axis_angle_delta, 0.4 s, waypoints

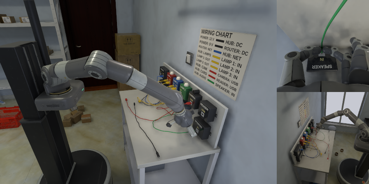R 844 -166 49, 47 12 -87, -15 99 6, 2, tips 0 -17 158, 30 94 177, 0 8 161, -30 94 177. Camera 507 -860 671, 4 89 -45, 100 -4 -1

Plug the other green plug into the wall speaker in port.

position: 0.9 0.2 -0.2; rotation: -0.31 -0.94 -0.14 0.1; gripper: 0.0; thumb: 0.0 0.8 -0.5; index: 0.0 0.0 0.0; middle: 0.0 -1.3 -0.8; ring: 0.0 0.0 0.0
